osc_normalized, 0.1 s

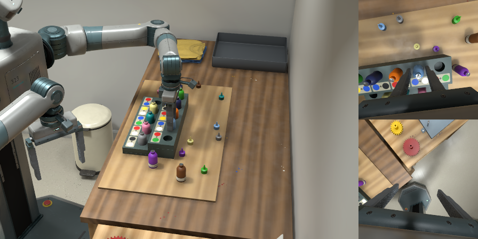R 440 -265 248, 0 0 -100, -54 -84 0, 128. L 565 266 94, 0 0 -100, 24 -97 0, 48. Base. Camera 1209 -1159 1211, -32 75 -57, 92 40 0

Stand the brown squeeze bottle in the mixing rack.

[0.000, 0.000, 0.000, 0.000, 0.000, 0.000, -1.00, -0.001, 0.000, 0.091, 0.000, 0.000, 0.000, 0.25, 0.000, 0.000, 0.000]
